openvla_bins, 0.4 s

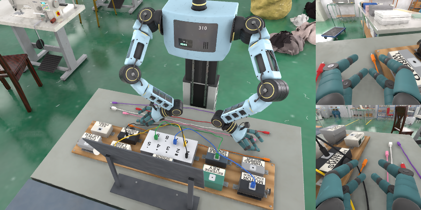R -93 76 1400, -87 28 40, 9 -71 70, 43, tips 18 -30 131, 19 29 131, -19 14 131, -19 -14 131. L 479 199 1215, 80 60 -7, -51 63 -58, 44, tips 19 30 131, 19 -30 131, -19 -8 131, -19 8 131. Base. Camera 1085, -7 -71 -70

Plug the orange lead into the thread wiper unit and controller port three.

128 128 128 128 128 128 98 128 128 128 128 128 128 128 128 128 128 128 128 144 132 114 144 85 160 100 128 128 128 128 128 128 128 128 128 128 128 128 128 128 128
